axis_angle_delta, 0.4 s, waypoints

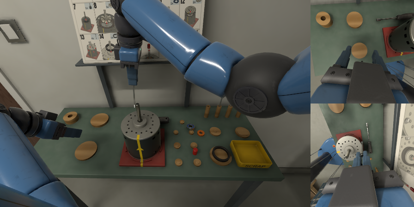R 533 206 1071, 12 10 -99, 99 -8 11, 9. L 452 445 932, 53 -22 -82, -39 -92 0, 66. Base. Camera 105 140 1314, 77 -1 -64, -5 -100 -5

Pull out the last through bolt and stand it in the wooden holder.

right position: 1.2 -14.6 -0.2; rotation: 0.39 -0.92 -0.04 8.7; gripper: 0.0
left position: 0.0 -0.1 0.0; rotation: 0.96 0.18 0.21 0.1
base: 0.0 0.0 0.0
